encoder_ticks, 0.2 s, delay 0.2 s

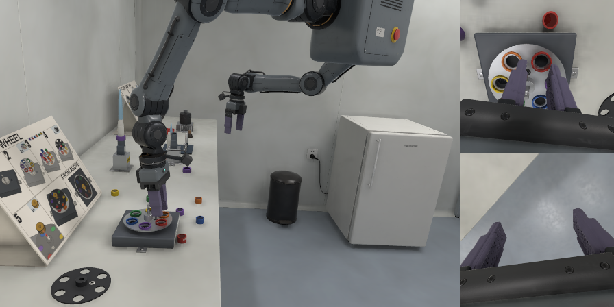R joints 35 -14 -16 54 -73 -91 -105, 516 25 165, 1 3 -100, 32 -95 -2, 94. L joints 0 90 -63 86 -33 8 128, 148 622 84, -11 -8 -99, -65 76 1, 30. Torso joints 593. Base. Camera -610 1079 513, 70 -65 -29, -66 -75 7
2446,1894,1869,2664,1217,1017,856,94,2049,3073,1326,3030,1669,2138,3505,30,593,0,0,2048

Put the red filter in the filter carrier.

2447,1894,1868,2663,1218,1018,856,94,1957,3092,1219,3142,1936,2003,3657,38,593,0,0,2048
